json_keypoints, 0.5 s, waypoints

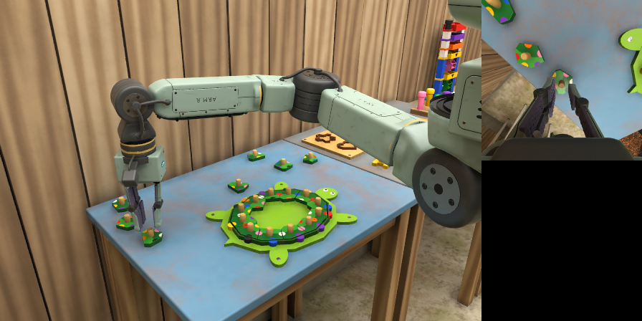R 708 263 53, 0 0 -100, -65 -76 0, 24. Base. Camera 28 551 497, 72 -56 -41, -63 -78 -3
{"arm": {"points": [707.5, 262.1, 173.3, 721.7, 279.0, 53.3, 693.3, 246.0, 53.2]}, "base": [0.0, 0.0, 0.000]}

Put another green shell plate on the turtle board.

{"arm": {"points": [707.8, 261.9, 152.8, 722.0, 278.8, 32.8, 693.6, 245.8, 32.7]}, "base": [-0.2, -0.1, 0.000]}
